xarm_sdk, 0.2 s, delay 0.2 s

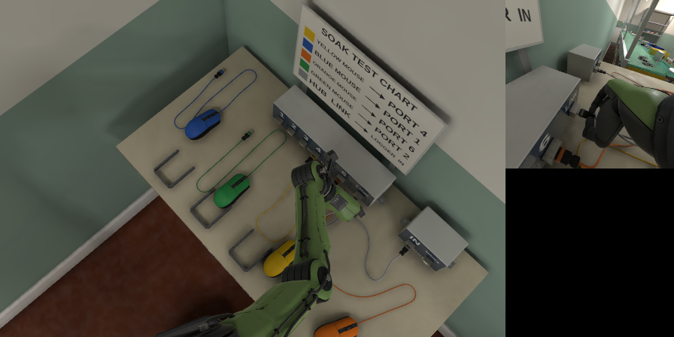R 340 -614 32, 13 -33 -94, -92 -40 2, 3, tips 17 34 106, 18 58 108, 7 45 63, -10 43 56. Base. Camera 65 -237 1376, 33 -11 -94, -34 -94 -1
arm.set_servo_cartesian([340.1, -614.3, 32.0, 178.9, -20.6, -66.2])
arm.set_gripper_position(24)
arm.move_thumb(16.7, 34.2, 105.9)
arm.move_index(18.3, 58.3, 107.8)
arm.move_middle(6.5, 45.5, 62.6)
arm.move_ring(-10.1, 43.1, 55.6)
base.move(0.0, 0.0, 0.0)

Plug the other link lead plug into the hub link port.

arm.set_servo_cartesian([345.8, -623.9, 33.1, 179.3, -20.3, -66.4])
arm.set_gripper_position(0)
arm.move_thumb(20.3, 54.2, 93.9)
arm.move_index(23.3, 38.3, 93.8)
arm.move_middle(6.6, 45.0, 61.8)
base.move(0.1, 0.0, 0.0)
